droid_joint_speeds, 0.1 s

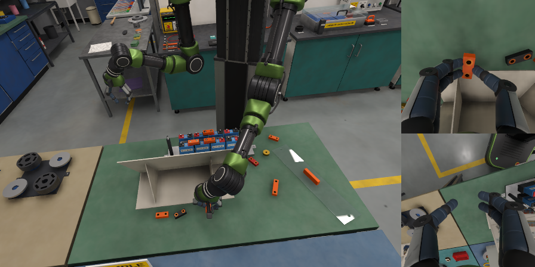R joints 33 -12 130 -24 -85 -146, 340 -439 264, 0 0 -100, -31 95 0, 38, tips 0 -28 146, 12 26 147, -12 26 146. L joints -4 24 49 44 -67 105, 584 106 56, -15 -8 -99, 41 -91 1, 15, tips 0 16 144, 12 -16 146, -12 -16 146. Torso joints 813. Base. Camera 973 317 859, -64 -35 -69, -42 91 -7

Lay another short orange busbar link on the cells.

[-0.01, 0.01, -0.01, -0.01, 0.00, 0.01, 0.70, 0.000, 0.000, 0.000, 0.000, 0.000, 0.000, 0.000, 0.000, 0.000, -0.06, -0.11, 0.80, 0.00, -0.69, 0.07, 1.00, 0.000, 0.000, 0.000, 0.000, 0.000, 0.000, 0.000, 0.000, 0.000, 0.000, 0.000, 0.000, 0.00]
